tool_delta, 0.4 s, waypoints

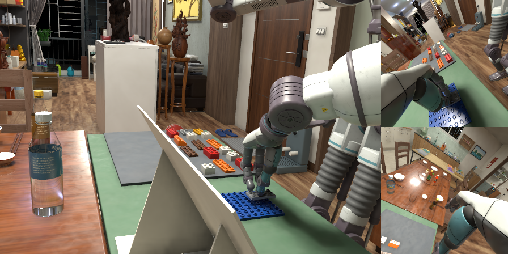R -94 -115 1280, 0 100 0, -98 0 -18, 119, tips 21 -14 152, 30 130 154, 6 130 155. L 179 347 823, -1 100 0, 34 1 -94, 3, tips 20 -48 153, 34 -69 155, 10 -73 154. Camera 398, 1 25 97, 100 -5 0

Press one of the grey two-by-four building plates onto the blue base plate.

R500500500 L498500508500500500498t502485495i498506498m499506497
